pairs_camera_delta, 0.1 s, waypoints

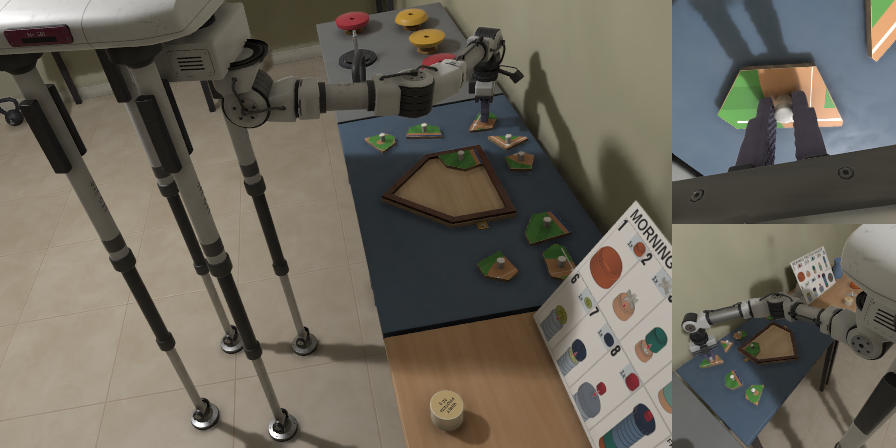R 423 -308 1650, 14 75 65, -28 66 -70, 15. Base. Camera 929, -14 -75 -65

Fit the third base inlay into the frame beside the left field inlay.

position x=-4 y=-9 z=-12 rotation rx=+0.1 ry=+0.4 rz=+0.1 grip=-15 | base forward=-1 left=+0 turn_left=+0.0
